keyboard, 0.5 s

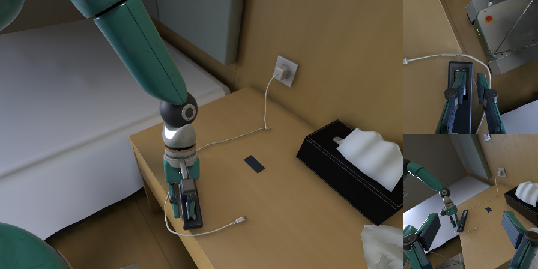R 312 213 12, -36 8 93, 86 41 30, 96. L -33 487 244, 3 91 -41, -99 -4 -16, 20. Camera 1058, 1 71 70, 100 -2 0

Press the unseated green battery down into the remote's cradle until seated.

L> f16
